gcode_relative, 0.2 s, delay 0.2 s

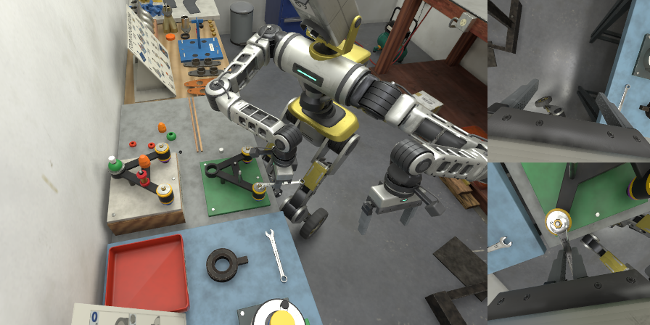R 341 122 96, 0 -2 -100, -62 -78 1, 13. L 303 434 208, 13 22 -97, 87 -50 0, 110. Base. Camera 793 411 836, -45 -44 -78, -73 68 3

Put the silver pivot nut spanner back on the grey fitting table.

T1 G91 G1 X-7.1 Y1.1 Z0.3 A-0.1 B0.1 C0.6 S0.0
